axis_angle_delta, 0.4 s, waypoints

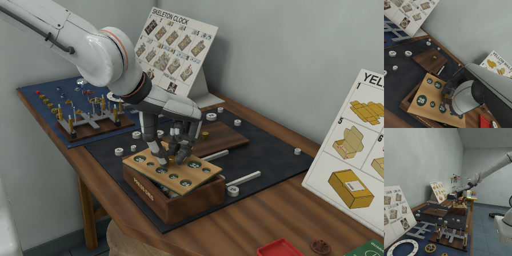R 515 -68 100, 3 -2 -100, 99 15 3, 7, tips 21 52 176, 34 78 178, 9 82 178, -14 61 80, -31 59 73. Base. Camera 178 -754 555, 44 78 -45, 87 -49 1

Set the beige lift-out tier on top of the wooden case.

position: 0.0 0.0 -0.1; gripper: 0.7; thumb: 0.0 -0.1 0.0; index: 0.0 0.1 0.0; middle: 0.0 0.1 0.0; ring: 0.0 0.0 0.0; little: 0.1 0.0 0.0
base: 0.0 0.0 0.0
